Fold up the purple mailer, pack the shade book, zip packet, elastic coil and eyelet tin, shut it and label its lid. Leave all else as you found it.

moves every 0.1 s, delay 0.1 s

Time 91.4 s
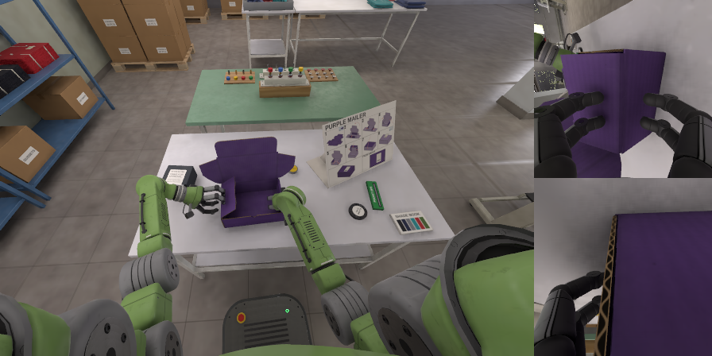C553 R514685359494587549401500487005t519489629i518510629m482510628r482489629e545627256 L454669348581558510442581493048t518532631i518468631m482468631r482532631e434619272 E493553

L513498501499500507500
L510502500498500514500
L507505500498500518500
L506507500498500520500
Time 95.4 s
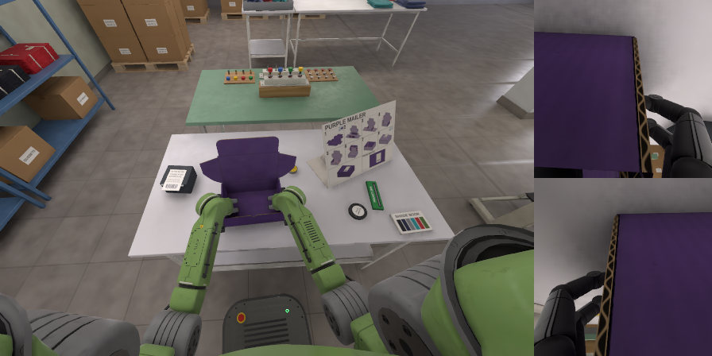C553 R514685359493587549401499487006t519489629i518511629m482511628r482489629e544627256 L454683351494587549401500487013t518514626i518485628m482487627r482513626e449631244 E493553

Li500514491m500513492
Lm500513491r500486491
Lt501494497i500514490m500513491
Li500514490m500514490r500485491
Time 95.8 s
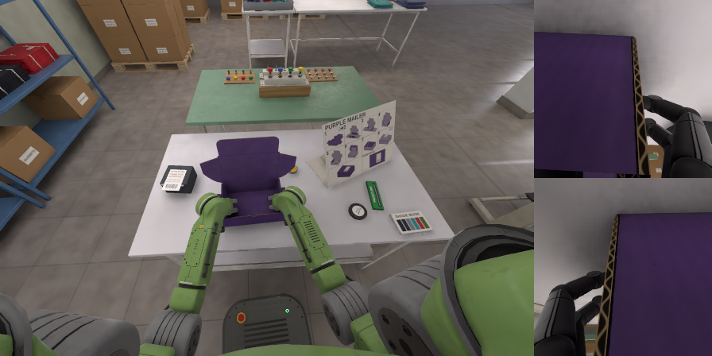C553 R514685359493587549401499487006t519489629i518511629m482511628r482489629e544627256 L454683351494587549401500487011t518514626i518487627m482488626r482513626e449631244 E493553

Li500515490
L500500500t500496497i500512492m500512492r500488493
L500505500t499499499i500507495m500507495r500493496
L500509499t499501500i500503497m500503497r500496498
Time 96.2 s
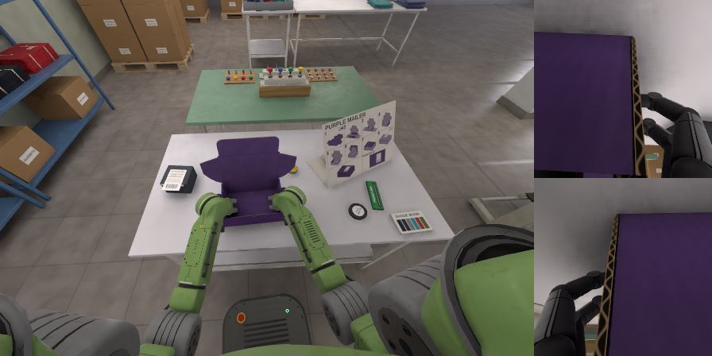C553 R514685359493587549401499487006t519489629i518511629m482510628r482489629e545627256 L453683351494587549401500487010t519513626i518488627m482488626r482512626e449631244 E493553

L500511499t500503502i500500499m500501499r500499500
L501512499t500504502i500498500m500498500r500499500
L501515499t500504502i500499500m500497501r500501501
L500517499t500494500i500507499m500506500r500493500
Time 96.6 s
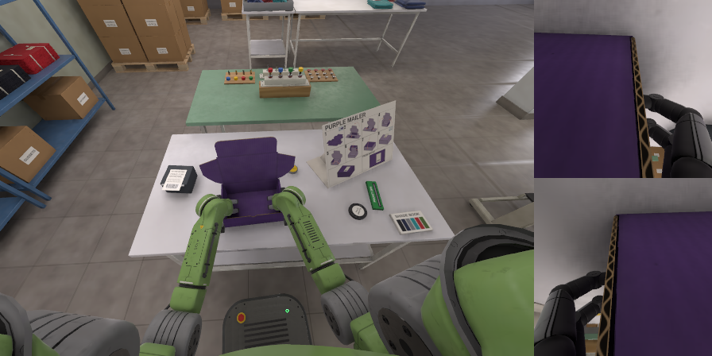C553 R514685359494587549401500488005t519489629i518510629m482511628r482489629e544627257 L454685352495587549401501488014t518516627i518486627m482487626r482513626e449632245 E493553

L500518499501500501500t500494500m500506500r500493500
hold
Rr500506497 Li500505499
hold
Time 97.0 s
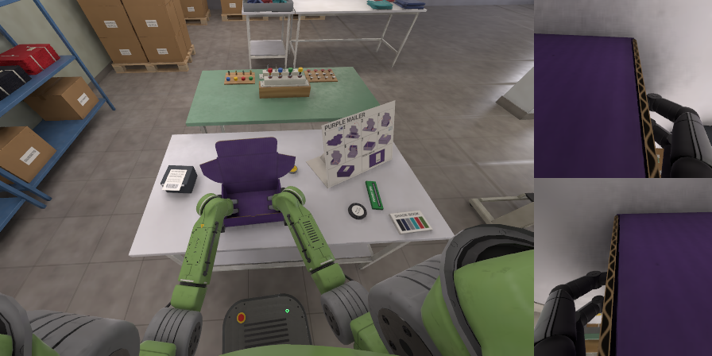C553 R514685359494587549401500488005t519489629i518510629m482510628r482489629e544627257 L454686352495587548401501488009t518513628i518488627m482489627r482513628e449632246 E493553

R500501502500500500500 L500501502500500500500r500494498
hold
Lt500495499i500504499m500504499r500493498
hold
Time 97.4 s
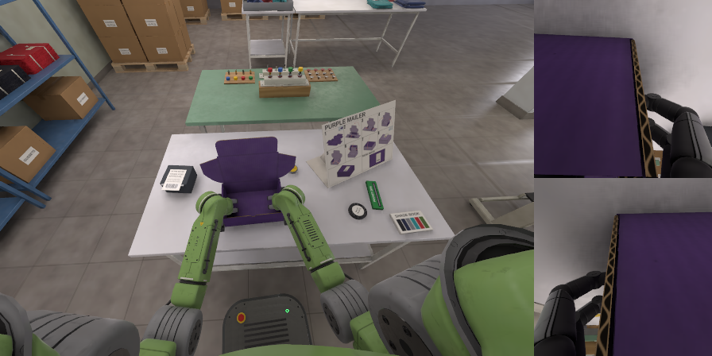C553 R514685359495587548401500488005t519489629i518510629m482510628r482489629e544627257 L454685352495588547401501488006t518513628i518491627m482490627r482512628e449631246 E493553

L501502499
R500503499 L501506498
R500505498502499501500 L501514496503500501500t500497498
R500507498 L500519495504500501500
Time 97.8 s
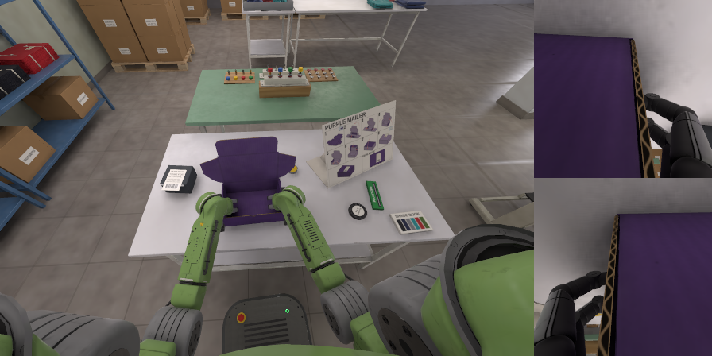C553 R514685359494587549401500488005t519489629i518510629m482510628r482489629e544627256 L453685352495588548401501488005t518512629i518491628m482490628r482511629e449632246 E493553

R500507498 L500519495t500497499
L500519495
Lr500494498
hold
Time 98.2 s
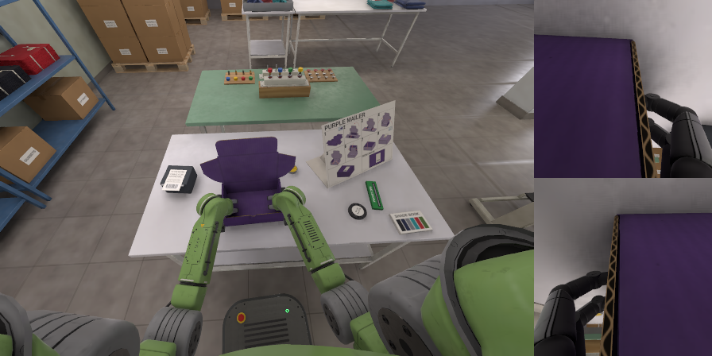C553 R514686360494587549401499488005t519489629i518510629m482510628r482489629e544627257 L453686352494587549401500488005t518512628i518491628m482490628r482511629e449632246 E493553

hold
hold
R500505498 L500510495
R500504498 L500504495
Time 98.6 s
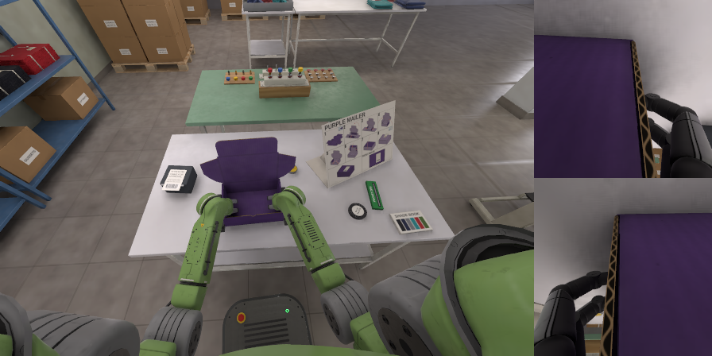C553 R514685359494587549401499488005t519489629i518510629m482510628r482489629e544627257 L453686352494588548401500488005t518512629i518491628m482490628r482511629e449632246 E493553

R500500498 L500500496
R500497498t500502499i500496498m500497498r500505497 L500497497t500498499i500503499m500503499r500496498
Rt500501499i500499499m500499499r500502499 L501497498t500499499i500501499m500501499r500498499
Rt500499500i500501500m500501500r500499500 Lt500501500i500500499m500500499r500501500
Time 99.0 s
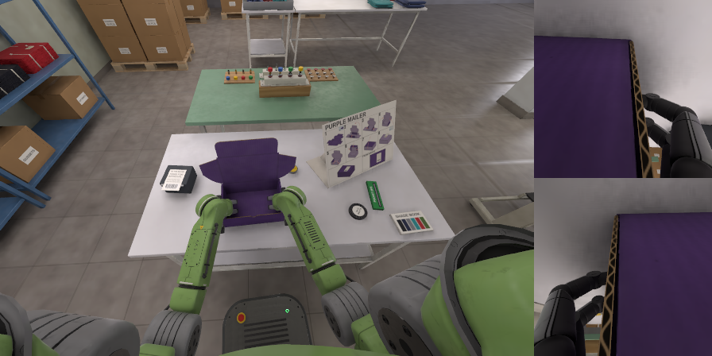C553 R514685358493587549401500487006t519489629i518510629m482510628r482489629e545627255 L453685350494587549401500488006t518512629i518490629m482490629r482511629e449632243 E493553

Ri500501500m500501500 Lt500502500i500499500m500499500r500501500
Rt500498500i500502500m500502500r500498500 Lt500502500i500498500m500498500r500502500
Rt500497500i500502500m500502500r500498500 Lt500502500i500497500m500497500r500502500
Rt500494500i500506500m500506500r500494500 Lt500505500i500493500m500494500r500506500
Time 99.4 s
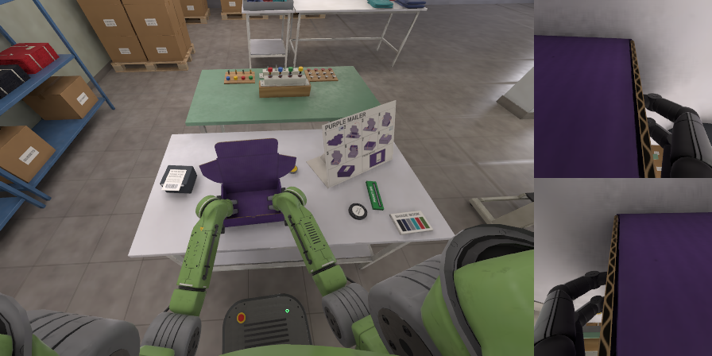C553 R514685358493586550401499487010t519487629i518512629m482512629r482487629e545627255 L454685351494586550401500488010t518514630i518488629m482488629r482514630e449632242 E493553

Rt500489502i500512501m500511501r500489501 Lt500511502i500488501m500489501r500511500
Rm500511502 Lm500490502
Rt500494501 Lt500506501i500493502r500506501
Lm500496501r500503501
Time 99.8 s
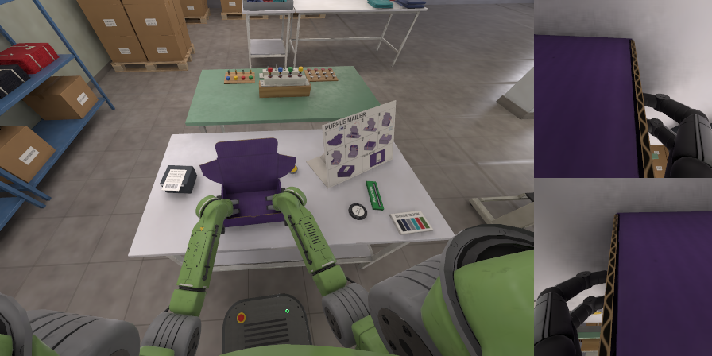C553 R514685358493586550401500487032t519476631i518524630m482523630r482476630e545627255 L454685351494586551401500488032t518525631i518477630m482477630r482524630e449632242 E493553

Lt500500499
Rm500501500 Li500499500
hold
R500497498 L500498498
R501486494 L500486494
R502474489 L501474489
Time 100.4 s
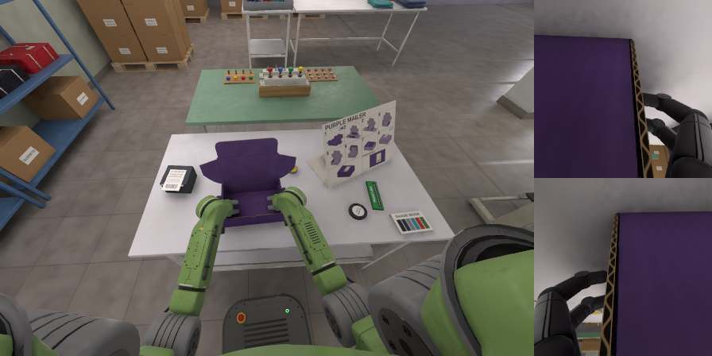C553 R514684358493586550401499487034t519475631i518525630m482525631r482475630e545627254 L453684350494586550401500488034t518525630i518475630m482475630r482525631e449632242 E493553

R502468487 L502468487
R502467487498500500500 L501467486498500500500
R505464488490499500500 L498463487491500497500
R508461490482499501500 L495461489483501495500
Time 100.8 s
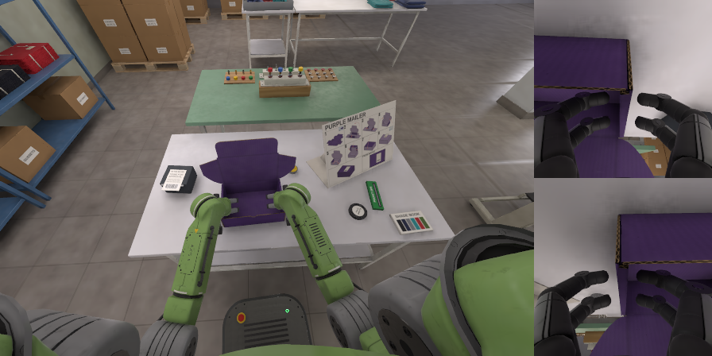C553 R515672353493587550401499487034t519475631i518525630m482525631r482475630e546624251 L454672345494586550401500488034t518525630i518475630m482475630r482525631e448629239 E493553

R511459492475499501500 L492460490476501493500
R512462494473498501500e490473547 L491461491474502492500
R509474497482498500500e494484534 L493473494482502495500e498472532
R504490499
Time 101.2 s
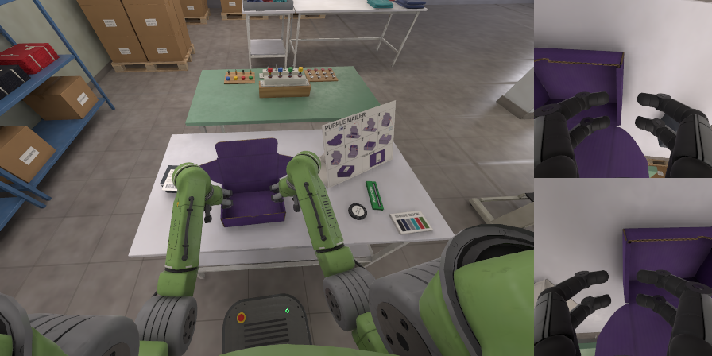C553 R519657348491598520401493486034t519475631i518525630m482525631r482475630e543615264 L451657340503597522401506488034t518525630i518475630m482475630r482525631e449618252 E493553

hold
R500497497499500500500 L500498498
hold
hold
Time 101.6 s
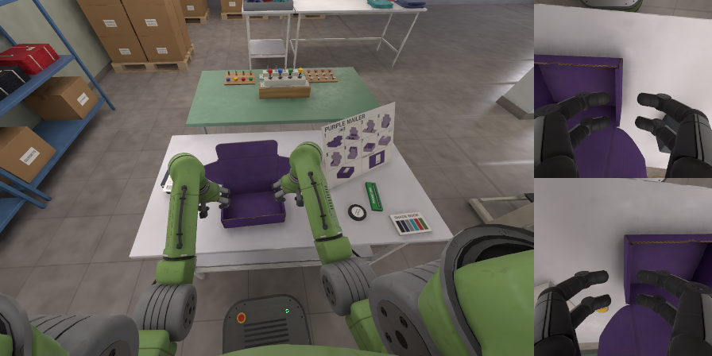C553 R520655348491599514401493486034t519475631i518525630m482525631r482475630e542614267 L451655339505599516401507489034t518525630i518475630m482475630r482525631e448617255 E493553

hold
hold
L500498498
R500498497
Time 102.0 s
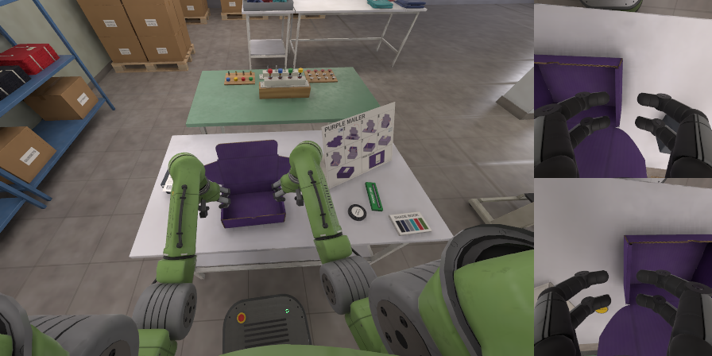C553 R520655348491599513401493486034t519475631i518525630m482525631r482475630e542614267 L451656339505599516401507489034t518525630i518475630m482475630r482525631e448617255 E493553

hold
hold
hold
Lm500499501
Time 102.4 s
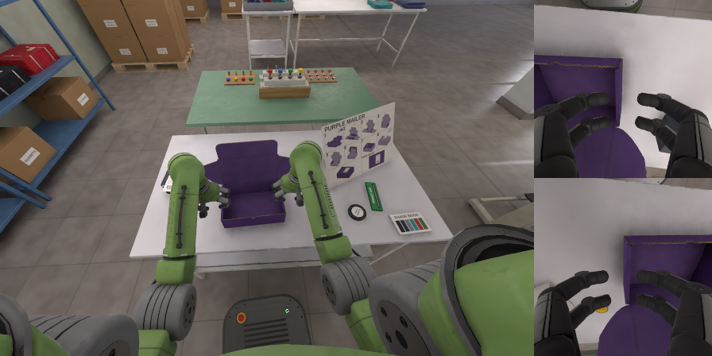C553 R519655348491599513401493486034t519475631i518525630m482525631r482475630e542614267 L451655339505599516401507489034t518525630i518475630m482475630r482525631e448617255 E493553

Lt500506506i500494506m500494506r500506506
R500499499 Lt500516513i500479515m500479515r500521515
Lt500532516i500462516m500463516r500538516
Lt500539510i500459509m500459509r500541509
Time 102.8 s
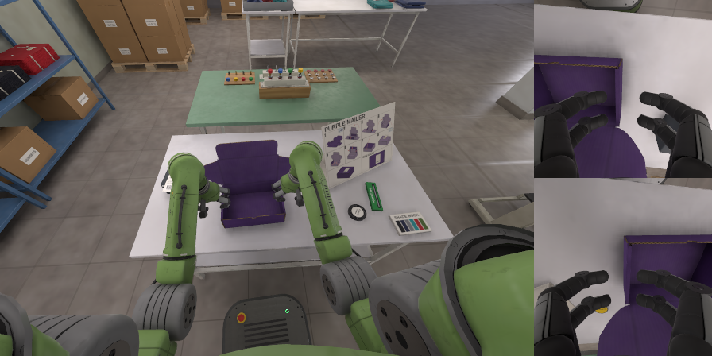C553 R519655348491599513401493486034t519475631i518525630m482525631r482475630e542614267 L451655339505599516401507489058t518536640i518462642m482462642r482539642e448617255 E493553

hold
Lt500517499i500487499
hold
Lm500499500
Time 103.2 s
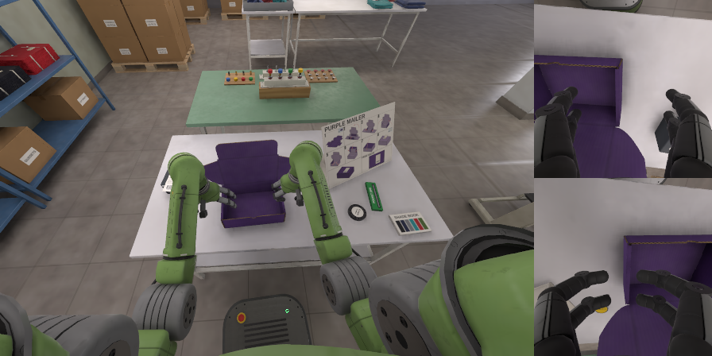C553 R519655348491599513401493486034t519475631i518525630m482525631r482475630e542614267 L451655339505599516401507489126t518572647i518426647m482427647r482573647e448617255 E493553

hold
Rt500495505i500506506m500506506r500494506
Rt500482513i500521515m500521515r500479515
Rt500466516i500538516m500538516r500462516
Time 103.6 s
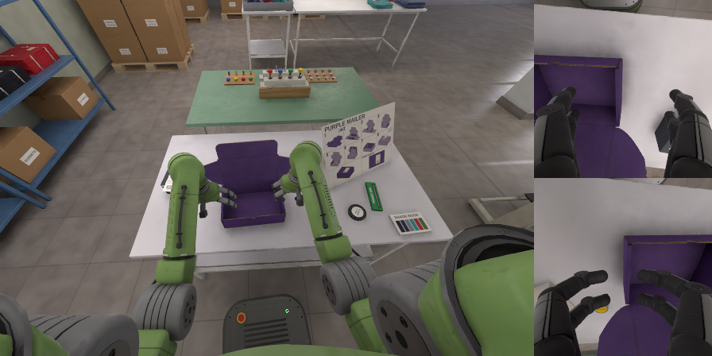C553 R519655348491599513401493486048t519468637i518532638m482533638r482468638e542614267 L451655339505599516401507489126t518574647i518426647m482426647r482574647e448617255 E493553

Rt500460510i500541509m500541509r500459509
Rt500471503
Rt500484499i500513499m500513499r500487499
hold
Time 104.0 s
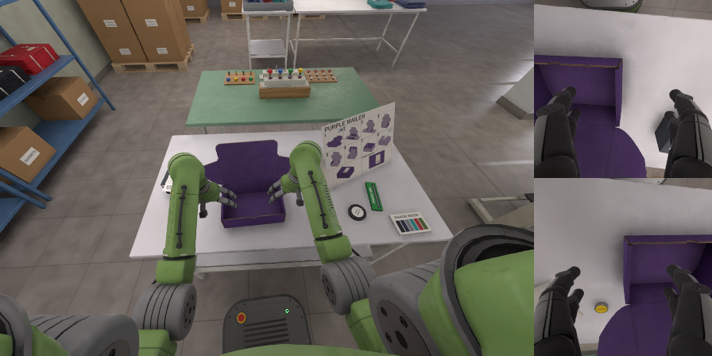C553 R519655348491599513401493486126t519429648i518572647m482572647r482428647e542614267 L451655339505599516401507489126t518574647i518426647m482426647r482574647e448617255 E493553

Rt500498499
R503500500500501500500t500504500i500497500m500497500r500503500
R521502506500507500500t500506500i500495500m500495500r500505500
R540505512499514500500i500495500
R549506515498517500500t500503500i500495500m500496500r500504500 L501499499
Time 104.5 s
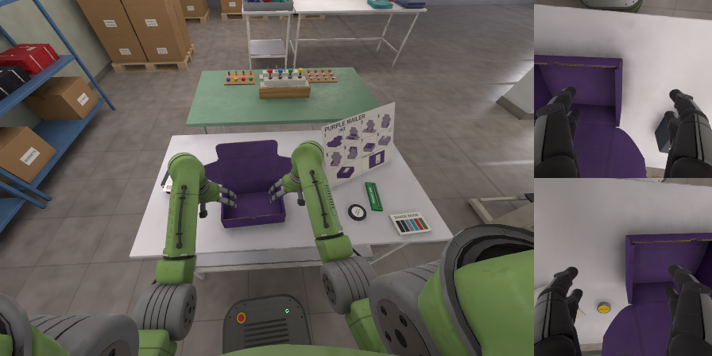C553 R523655349492599514401493490125t519430647i518571647m482571647r482429647e543614267 L451655339505599516401507489126t518574647i518426647m482426647r482574647e448617255 E493553

R550506515498517500500t500503500i500496500m500496500r500504500
R551506515499518500500
R550506515499518499500t500500501i500497501m500497501r500503501
R550506513498518499500t500505501i500490502m500491502r500509502
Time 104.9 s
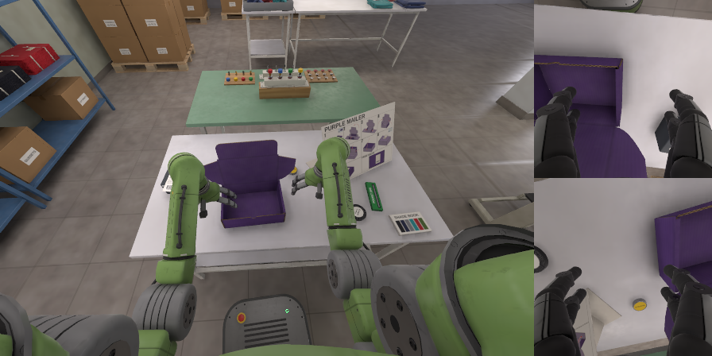C553 R545658356494599512402492516115t519434647i518565647m482566647r482435647e547613273 L451655339505599516401507489126t518574647i518426647m482426647r482574647e448617255 E493553

R551506509498518499500t500499500i500499500m500501500r500500499
R552506504499518499500t500503500i500496500m500496500r500504500
R552506498499518500500t500499498i500505498m500504498r500495498
R552506491499518500500t500500499
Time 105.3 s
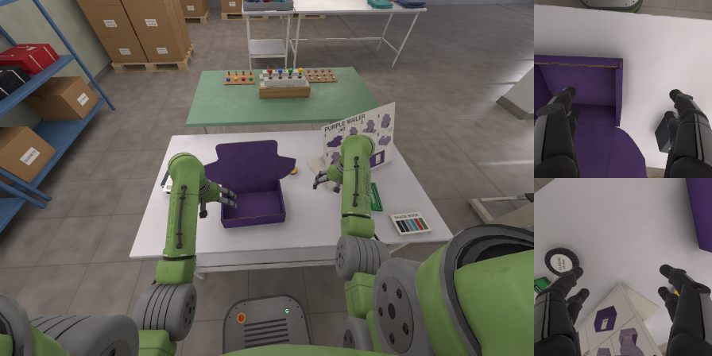C553 R567661360497599510409493542109t519435648i518561648m482563648r482438647e553612279 L451655339505599516401507489126t518574647i518426647m482426647r482574647e448617255 E493553

R550506486499518499500
R549506484499518499500
R549506483498517500500
R549506483498517500500i500501500
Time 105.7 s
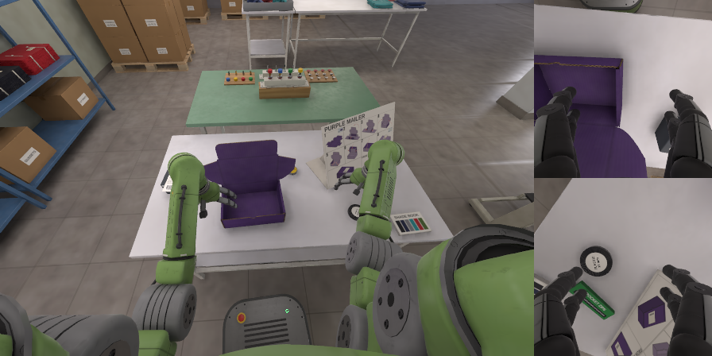C553 R592665354499600508426494567113t519435647i518564646m482565646r482435646e561612280 L451655339505599516401507489126t518574647i518426647m482426647r482574647e448617255 E493553

R549506483499517500500
R549506483499517500500e520501504
R549506483498517500500
R549506483498518500500
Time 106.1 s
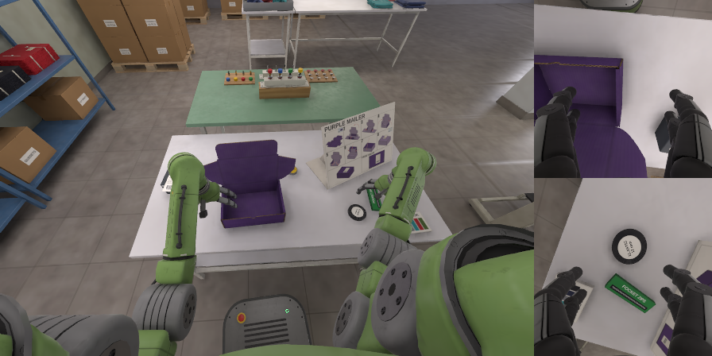C553 R611667348499600506443494582114t519435647i518565646m482565646r482435646e568611281 L451655339505599516401507489126t518574647i518426647m482426647r482574647e448617255 E493553

R549505483498518499500
R549506482498517499500
R549505483499517500500
R549505483499517500500
